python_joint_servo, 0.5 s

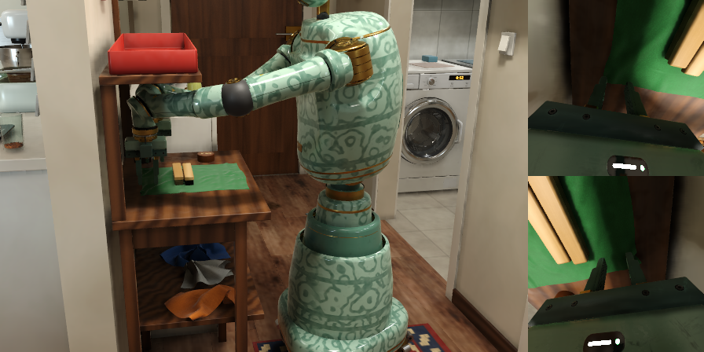R joints 62 -8 -22 56 144 135 63, 606 -72 829, 0 2 -100, 100 2 0, 35. L joints 86 13 -87 54 109 -98 -19, 623 121 822, 0 0 -100, -100 0 0, 32. Torso joints 269. Base. Camera 567 1635 1324, -17 -93 -31, -98 18 0
right.servo_j([1.085, -0.143, -0.391, 0.980, 2.513, 2.354, 1.101])
right.gripper.move(0.035)
left.servo_j([1.509, 0.233, -1.517, 0.935, 1.900, -1.706, -0.336])
left.gripper.move(0.032)
torso.move(0.269)
base.move(0.000, 0.000, 0.000)

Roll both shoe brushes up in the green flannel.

right.servo_j([1.123, -0.154, -0.304, 0.840, 2.527, 2.206, 1.107])
right.gripper.move(0.029)
left.servo_j([1.498, 0.171, -1.513, 0.851, 1.883, -1.689, -0.365])
